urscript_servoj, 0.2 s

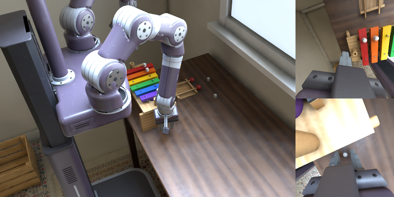R joints -20 53 54 90 -30 -30 -29, 291 -48 751, 8 29 -95, 97 -25 0, 36. L joints 32 41 3 132 0 4 -57, 309 343 932, 0 0 -100, -43 -90 0, 0. Torso joints 788. Base. Camera -45 -948 1743, 22 73 -65, 93 -37 -10
servoj([-0.3424, 0.9183, 0.9359, 1.5735, -0.5151, -0.5216, -0.5004]) # right
rq_move(157) # right
servoj([0.5545, 0.7184, 0.0514, 2.3084, -0.0009, 0.0634, -0.9943]) # left
rq_move(255) # left
set_torso([0.788])
set_base([0.000, 0.000, 0.0000])

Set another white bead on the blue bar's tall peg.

servoj([-0.3417, 0.9604, 0.9357, 1.5341, -0.5097, -0.5249, -0.5064]) # right
set_base([0.000, 0.000, 0.0002])
